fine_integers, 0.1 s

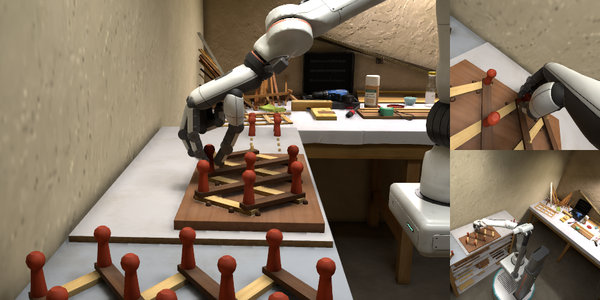R 629 211 82, 7 -2 -100, 100 -1 7, 10, tips 21 50 176, 34 78 178, 9 86 177, -15 61 79, -31 59 72. Base. Camera 543 1243 363, 5 -97 -25, -100 -5 -1
62929,21137,8150,21878,21625,593,1037,2066,5036,17596,3420,7847,17776,854,8558,17727,-1459,6082,7936,-3107,5904,7246,0,0,0

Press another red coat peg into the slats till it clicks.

62913,21125,9658,21874,21629,607,3965,2117,3550,17696,3368,9899,17772,854,10130,17748,-1456,5858,8720,-3004,5586,7869,-15,-6,0
